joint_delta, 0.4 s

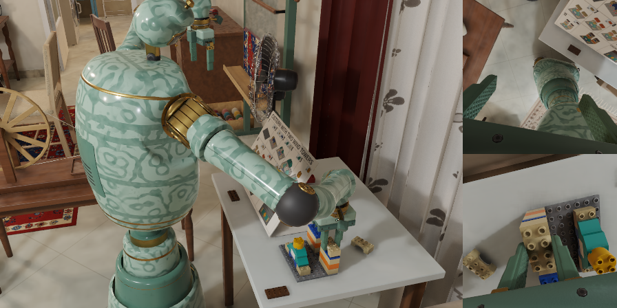R joints 45 70 -61 103 -137 86 113, 419 -411 92, 0 -1 -100, -96 29 0, 31. L joints 130 55 -85 125 -106 133 -154, 352 225 484, 1 2 -100, 1 -100 -2, 110. Torso joints 333. Base. Camera -320 -1088 932, 45 75 -49, 85 -52 -1

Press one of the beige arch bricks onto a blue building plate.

R498501500504499501507469 B500500500
